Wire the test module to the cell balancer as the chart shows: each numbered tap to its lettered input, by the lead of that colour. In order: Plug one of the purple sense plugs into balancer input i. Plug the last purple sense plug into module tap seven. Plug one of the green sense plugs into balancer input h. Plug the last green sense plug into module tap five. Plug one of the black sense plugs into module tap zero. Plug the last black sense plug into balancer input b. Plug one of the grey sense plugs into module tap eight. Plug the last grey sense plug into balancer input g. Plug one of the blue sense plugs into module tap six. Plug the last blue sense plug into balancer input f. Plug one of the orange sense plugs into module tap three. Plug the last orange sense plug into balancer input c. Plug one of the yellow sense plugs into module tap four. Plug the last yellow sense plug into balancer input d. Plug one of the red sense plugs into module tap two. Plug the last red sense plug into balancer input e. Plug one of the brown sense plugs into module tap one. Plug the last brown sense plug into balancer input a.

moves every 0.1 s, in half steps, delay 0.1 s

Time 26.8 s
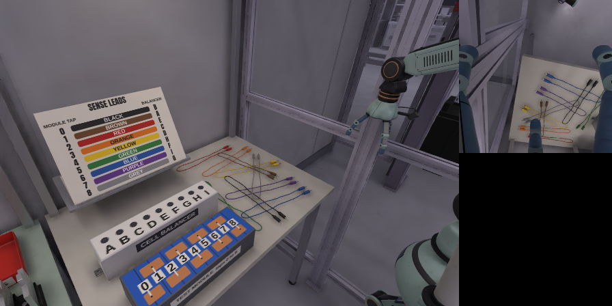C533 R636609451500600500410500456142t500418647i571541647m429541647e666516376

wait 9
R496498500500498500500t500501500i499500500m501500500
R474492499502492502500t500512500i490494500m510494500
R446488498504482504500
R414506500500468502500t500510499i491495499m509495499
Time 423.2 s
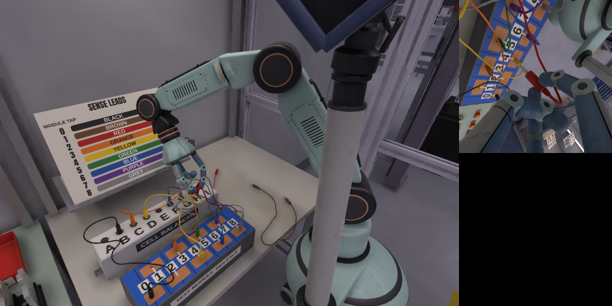C533 R479619387547579460558439447020t500528601i513506646m490505644e529534395

R465548385486470495500
R467560389492474494500
R473570397494478494500
R482584411496480490500
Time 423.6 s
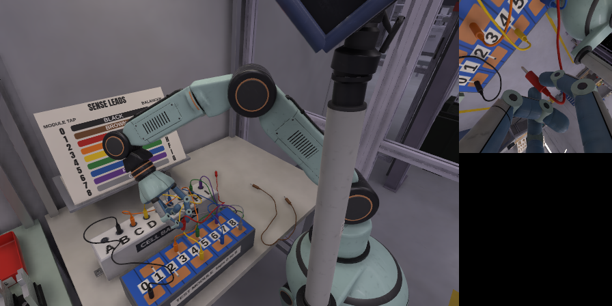C533 R472630363559573465564431467020t500528601i513506646m490505644e514545386

R489594426497484488500
R492588452500490490500
R497568478500496492500
R502540492
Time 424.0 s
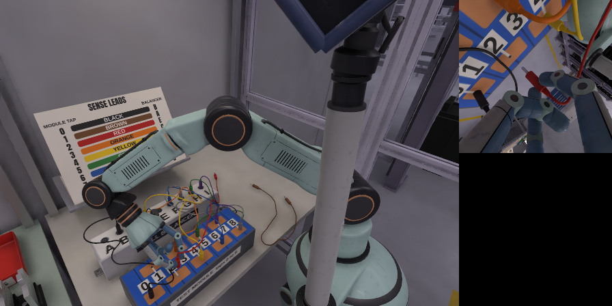C533 R469648350569567471562425474020t500528601i513506646m490505644e501560376

hold
R500500500500500500500
hold
hold
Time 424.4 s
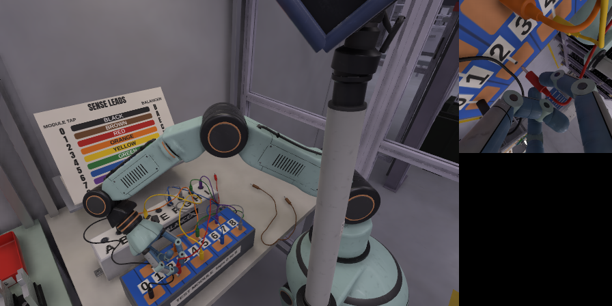C533 R470651349570566471560424475020t500528601i513506646m490505644e499564376

R494504504
R490508506498500498500
hold
hold
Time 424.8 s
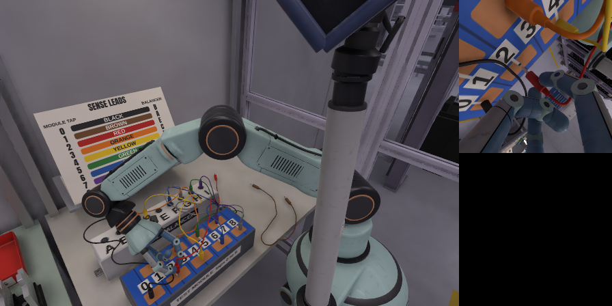C533 R468652350570565470560424475020t500528601i513506646m490505644e498566376

hold
hold
hold
R500502500
R500506502
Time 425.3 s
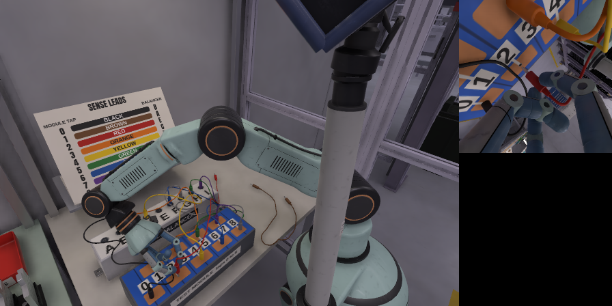C533 R468652350570565470560424475020t500528601i513506646m490505644e498566376

R500510502
R500512500
R500514500
R500514500
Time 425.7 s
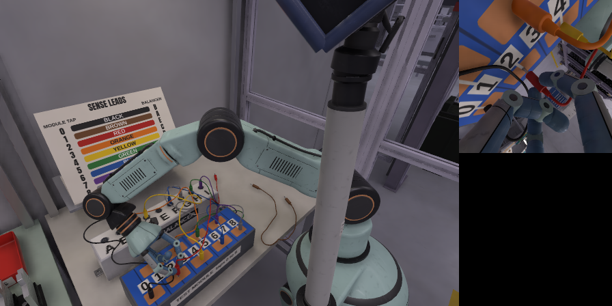C533 R469654350570565470560424475020t500528601i513506646m490505644e497567376

R500512500
R500510500
hold
R500504500
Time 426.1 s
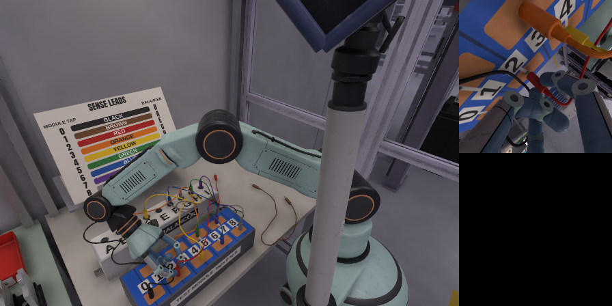C533 R468656350570565470560424475021t500528601i513507646m490506644e497569376

hold
hold
Rt500500501i504502500m493504500
Ri507504500m493504499
Rt500500502i508504500m493504499
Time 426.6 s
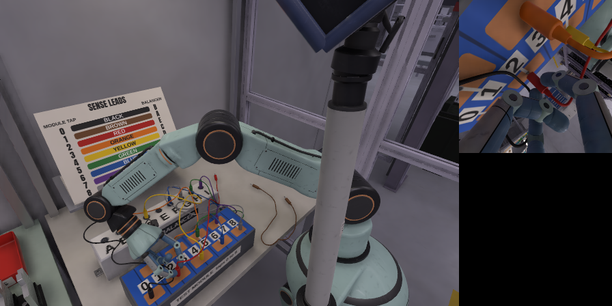C533 R468656350570565470560424475024t500528601i514508646m487508644e497569376

Rt500500501i505502500m494503500
Rt500500498i499500500m498501502
Ri497498501m501499503
hold
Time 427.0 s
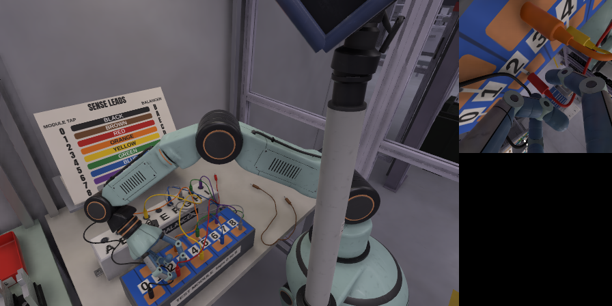C533 R468657350570565470560424475032t500528601i519511646m481511644e497569376

hold
hold
R500494500t500500501i499500500
R502486500t500500502
R502482500
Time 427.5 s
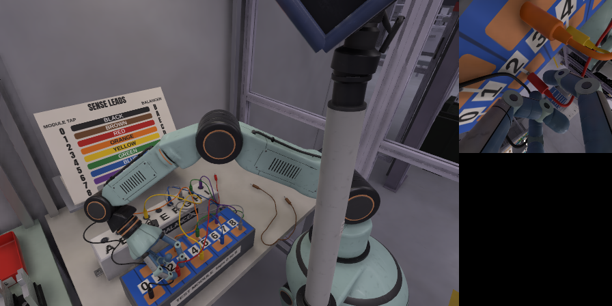C533 R468656350570565470560424475029t500528600i517510647m483510646e497569376

R502484500t500500502
R500490500t500500501
R500496500
hold
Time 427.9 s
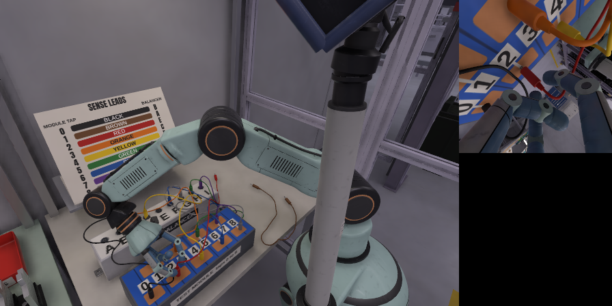C533 R469653350570565470560424475029t500528602i517510647m483510646e498567376

hold
Ri488493495m511494497
Ri485491492m515492492
Ri486492492m514492492
Ri486492490m514492490
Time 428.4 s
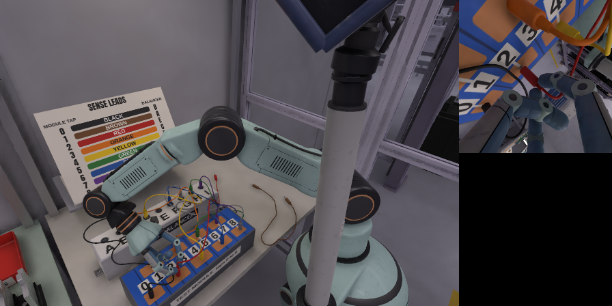C533 R469653350570565470560424475017t500528603i509505643m490506644e498567376

Ri485494490m514493490
Rm515495490
Rt500500498i486496491m515496491
Rt500499497
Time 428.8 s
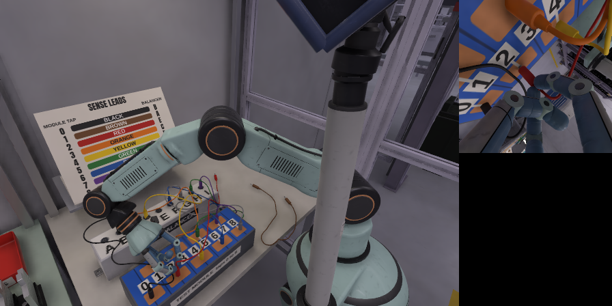C533 R469653350570565470560424475015t500528602i508502642m491502642e498566376

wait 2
R500508500
R502514500
R502522500
R500524498
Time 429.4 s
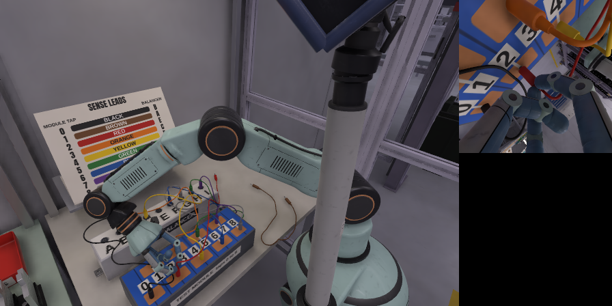C533 R469653350570564470560424475015t500527599i509503642m491503642e498567376

R500520498
Rt500501502
R502506500t500501500
R502496500t500500499
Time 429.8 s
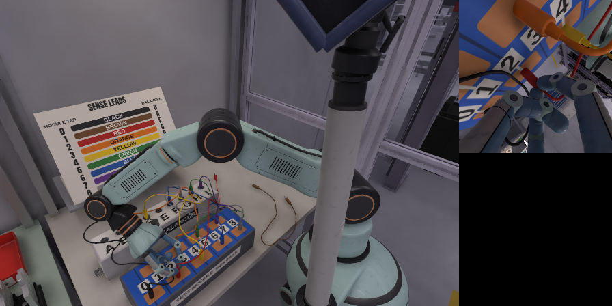C533 R469655350571564470559423476017t500527600i509506642m491506642e497568376

R502494500
Ri486495491m515495491
R500500500t500500501i486497492m515497492
hold
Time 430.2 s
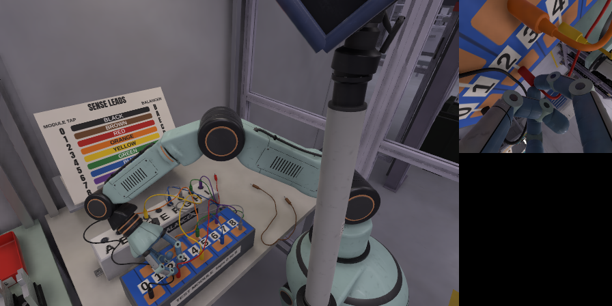C533 R470654350570565470560424475014t500528599i508502642m491502642e498567376

Rt500500502i504503500m497503500
Ri507504499m493504499
Rt500501502
R500500500i507504499m493504499
Rt500500498i506505503m493505503
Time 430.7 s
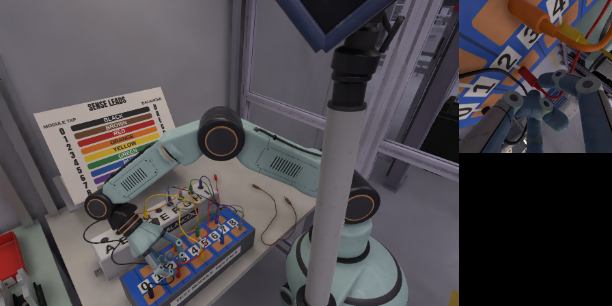C533 R470654350570565470560424475023t500528602i514505641m486506641e498567376

Ri502503504m498503504
Ri498501503m502501503
Ri498500503m502500503
hold
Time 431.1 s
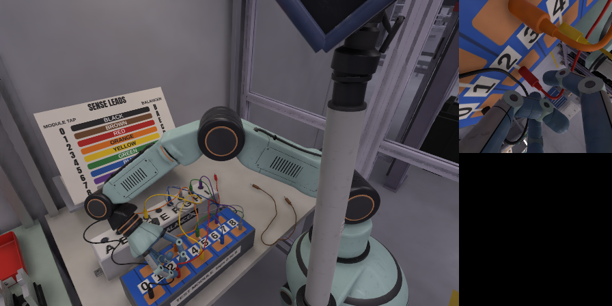C533 R469654350570565470560424475028t500528600i517509644m483509645e498567376

Rt500500501i500501502
Rt500500502
hold
Rt500500502
R500494500502500500500
R504468504504500504500
R510440510510500510500
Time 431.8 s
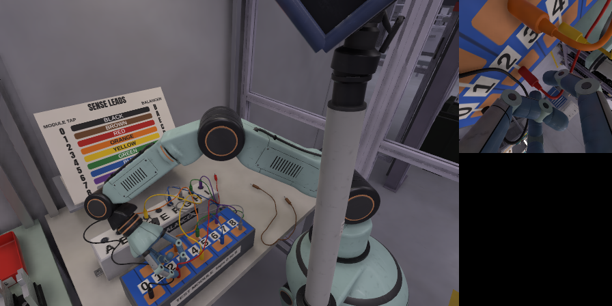C533 R469654350570565471560424475028t500528602i516510646m483509646e498566376

R526426535529502515500
R541426560549504518500
R545442576557506518500
R546460582559508517500
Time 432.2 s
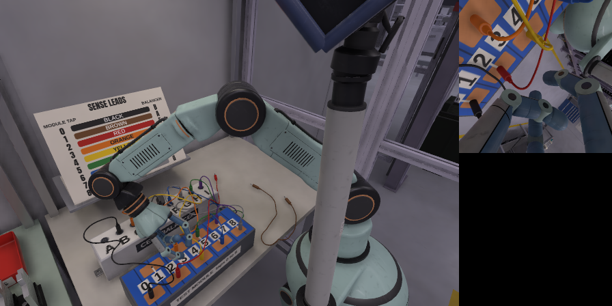C533 R475640358563576484566437459028t500528603i516510646m483509646e510549377

R544476582559508517500
R542484582557506520500
R542490584557502522500
R542496584557500524500
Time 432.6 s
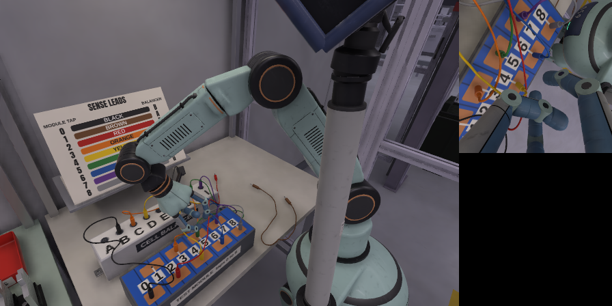C533 R484634377551584516569470435028t500528602i516510646m483509646e524535378

R540500588557500528500
R540506592553498532500
R542512600552494534500
R543516608548494536500
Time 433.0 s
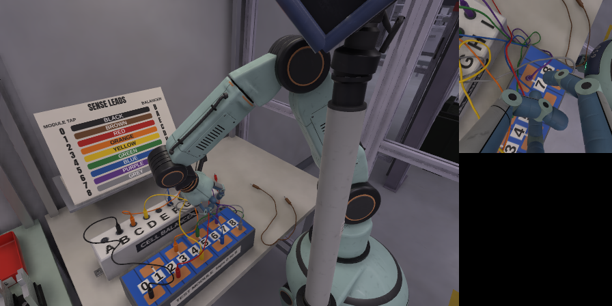C533 R493634397534580550571513431028t500528603i516510646m483509646e536528379

R541522614540498540500
R537528618530500541500
R531534617520504541500
R525540617514510541500
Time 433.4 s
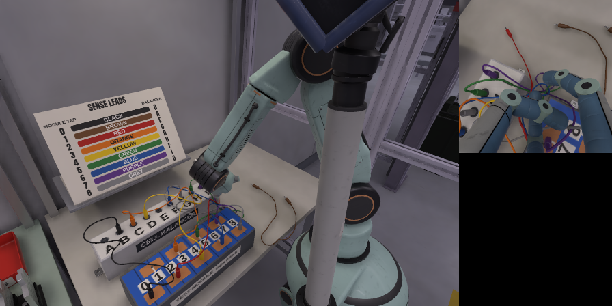C533 R501638422512568572562551441028t500528602i516510646m483509646e543524384

R517548615506514540500
R509556616500518538500
R497562610495518534500
R485570605493516532500
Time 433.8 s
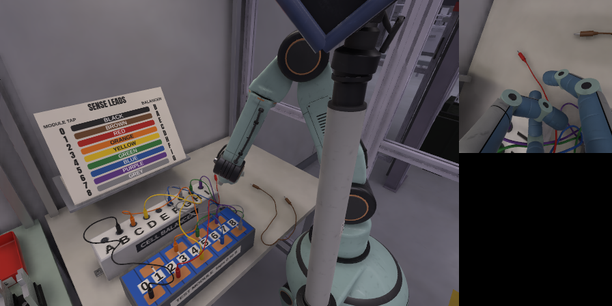C533 R505648447500566575538569439028t500528603i516510646m483509646e540527394

R468580593489512530500
R455584580489506528500
R452572558491502520500
R459554534495500512500
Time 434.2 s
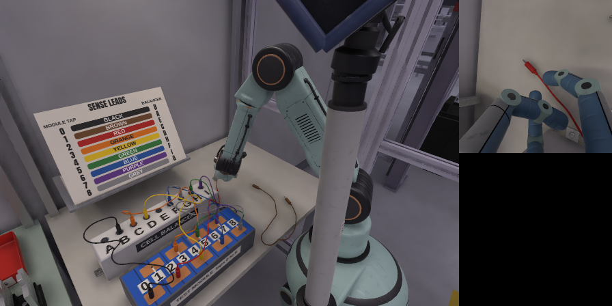C533 R498664467492570570516571431028t500528603i516510646m483509646e530539410

R475530515
hold
R500502502
hold
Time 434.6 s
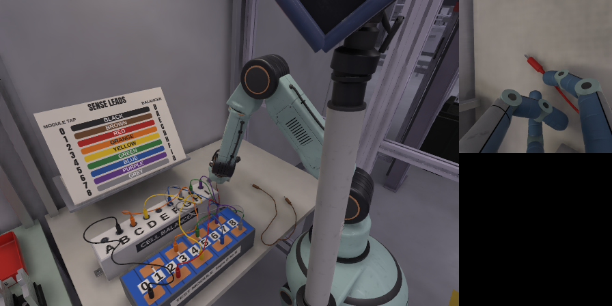C533 R492672472488572569513570430028t500528602i516510646m483509646e525545414

R500502502
R496504510
R495508520
R495516530
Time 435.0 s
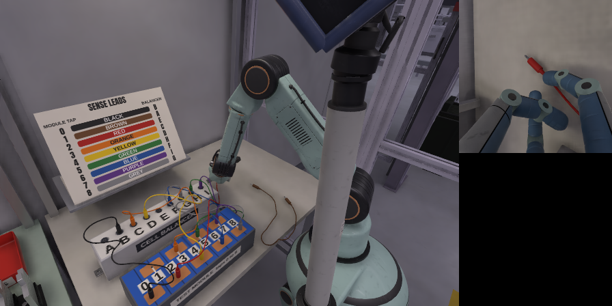C533 R492672473488572569513570430028t500528603i516510646m483509646e525546415

R495522534500498500500
R493528532
R495530526
R497530516498498500500
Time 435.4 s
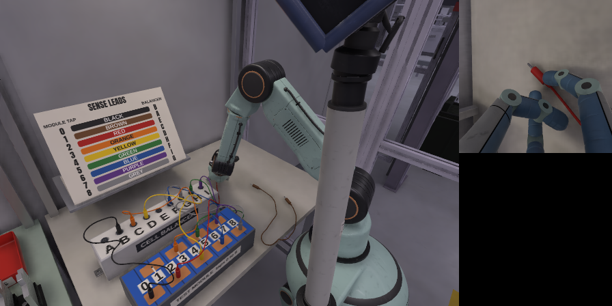C533 R491677480488572569513570430028t500528602i516510646m483509646e524550420

R498524508
hold
R500506500i501502501m500502501
Ri502504502m499504502
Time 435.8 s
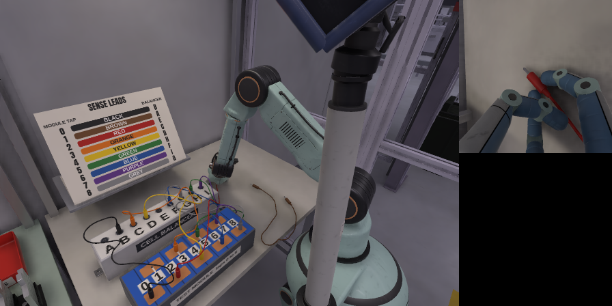C533 R490681482487572568514569429026t500528603i516507646m484508646e522554423

Ri503507503m499506503
Ri491499501m509499501
R500506502500500500500i484494492m516494492
R500506502
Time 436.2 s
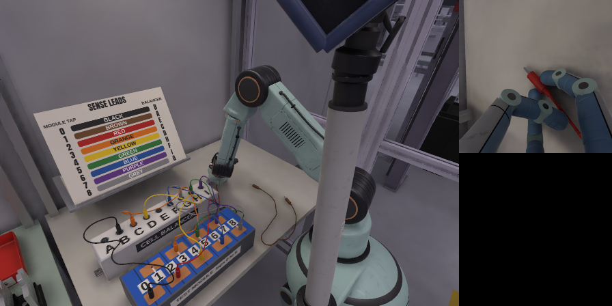C533 R490681482487572568514569429022t500528602i513506647m487506647e522554423

Ri489499493m511498493
Ri490501495m510501495
Ri490502496
Ri490500496
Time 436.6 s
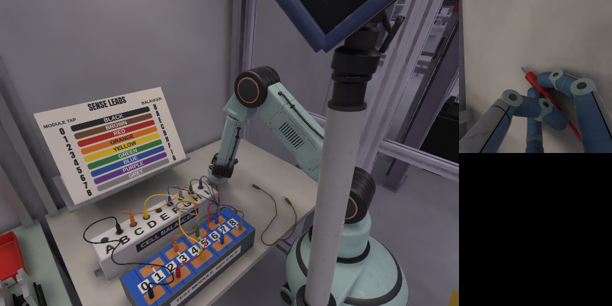C533 R490682482487572568514569429020t500528603i512505644m488505645e522555423

hold
hold
hold
R502468498502500504500
R504434496504500506500
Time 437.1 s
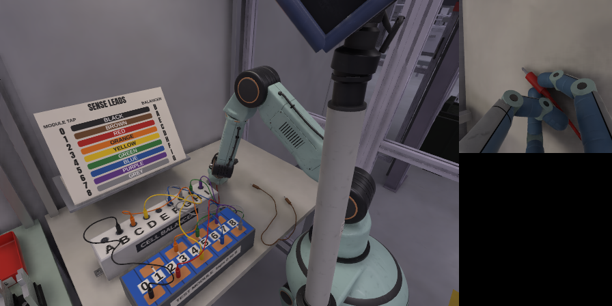C533 R490681482487572568514569429020t500528602i512505644m488505645e522555423

R509406488504504508500
R513390477504512508500
R515384467500522510500
R514386457495528512500
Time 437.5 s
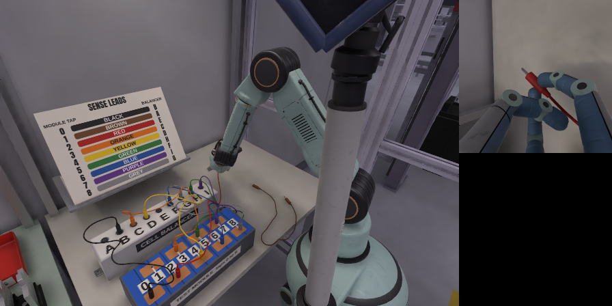C533 R493659478486569571505572431020t500528602i512505644m488506645e531540415

R514390447485534515500
R513398437477536519500
R507406432469534523500
R503412426461532530500
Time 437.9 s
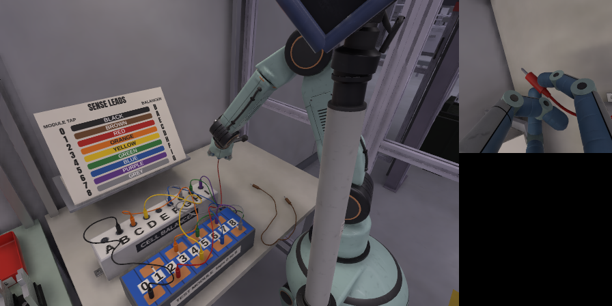C533 R496636466494576565478562425020t500528603i512505644m488506645e548525400

R497426424457528532500
R493438424457522534500
R485450423455518534500
R479458425453516534500
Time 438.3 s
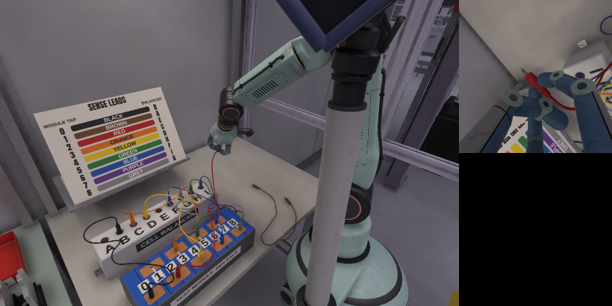C533 R495622449483589542451530418020t500528602i512505644m488506645e567518388

R471466423452514536500
R465474423452512536500
R459484424452510536500
R451494424452510536500
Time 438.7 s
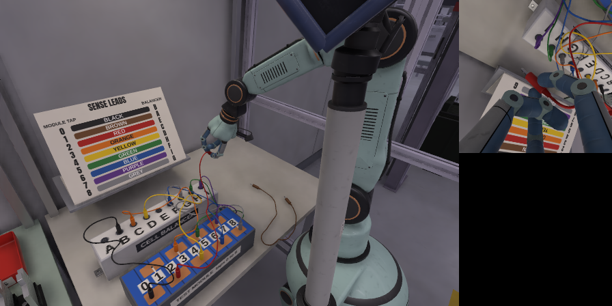C533 R488615431462592513440487421020t500528603i512505644m488506645e576516383

R441506425449512534500
R431518427449514532500
R421534433451516528500
R415552440451518524500
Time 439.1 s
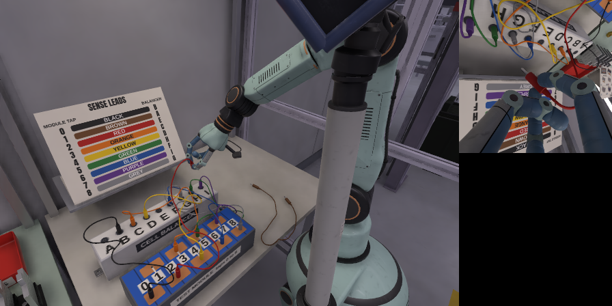C533 R474617414441580487441447439020t500528602i512505644m488506645e573516385

R414568454457524518500
R417582470464528512500
R425596487472530507500
R436600505480530503500
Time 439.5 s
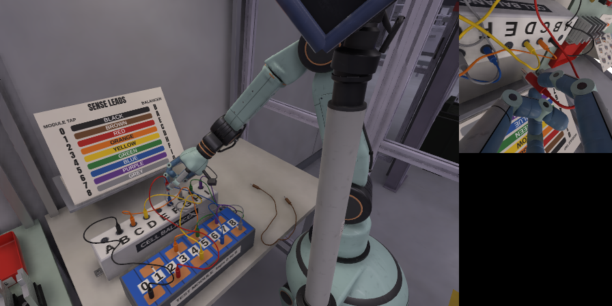C533 R455632405429567478440426469020t500528602i512505644m488506645e553522395

R453588514488522499500
R471570513494514496500
R486538509496508498500
R496514504
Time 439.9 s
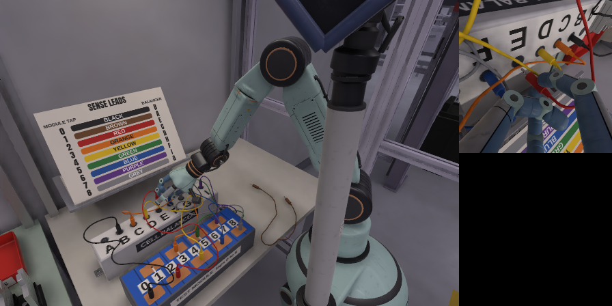C533 R446649407427566482436425484020t500528603i512505644m488506645e535532402

hold
hold
R502496498
R506492496
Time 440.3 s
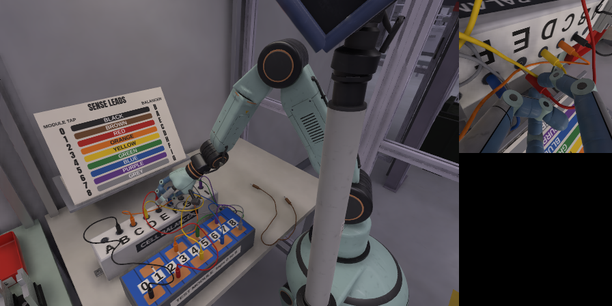C533 R446649408427566483436425485020t500528602i512505644m488506645e533534403

R508496492
R509504488
R506510492
R500512500
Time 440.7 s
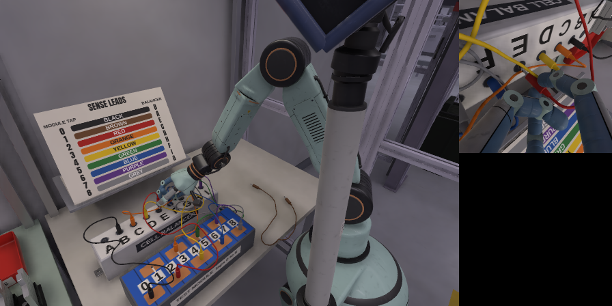C533 R448649406427566483436425485020t500528603i512505644m488506645e534533402

R496510508
R493504516
R491500520
R493500520
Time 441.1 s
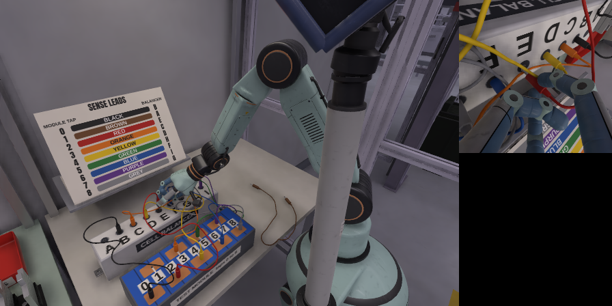C533 R447651408427566483436425485020t500528602i512505645m488506645e533534403

R493500516
R493500514
hold
hold
